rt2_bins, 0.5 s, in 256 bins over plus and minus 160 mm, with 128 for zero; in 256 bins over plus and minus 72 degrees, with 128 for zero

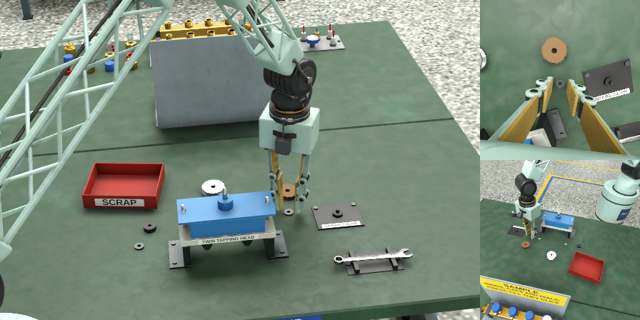R 89 -818 39, 0 0 -100, -89 -46 0, 34. Base. Camera -879 233 1137, 60 -56 -57, -69 -72 -3

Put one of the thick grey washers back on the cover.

0 128 128 118 128 128 128 206 128 128 128
